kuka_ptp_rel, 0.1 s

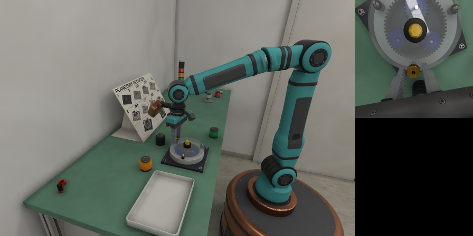R joints -25 -2 113 0 69 34, 563 238 71, -1 0 -100, 16 99 0, 32. Camera 281 969 537, 32 -85 -42, -93 -37 4

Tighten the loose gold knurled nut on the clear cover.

PTP_REL {A1 0.03, A2 -0.05, A3 0.07, A4 0.14, A5 -0.12, A6 -11.95}
